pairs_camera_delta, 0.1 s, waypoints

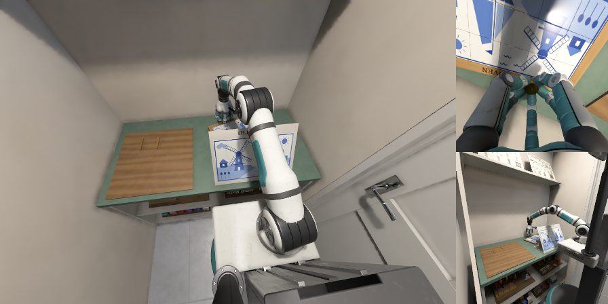R -25 -219 1001, -1 56 83, -98 -17 11, 20, tips 0 -18 147, 17 -5 147, 10 14 146, -11 15 147, -19 -6 146. Base. Head -8 56. Camera 778, 0 -56 -83

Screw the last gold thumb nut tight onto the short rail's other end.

position x=+64 y=-14 z=+10 rotation rx=+0.2 ry=-17.5 rz=-26.3 grip=-14 thumb thumb_x=+0 thumb_y=+13 thumb_z=-7 index index_x=-13 index_y=+3 index_z=-7 middle middle_x=-10 middle_y=-13 middle_z=-9 ring ring_x=+10 ring_y=-11 ring_z=-8 little little_x=+14 little_y=+4 little_z=-7 | base forward=+0 left=+0 turn_left=+0.0 | head pan=-0.9 tilt=+0.0
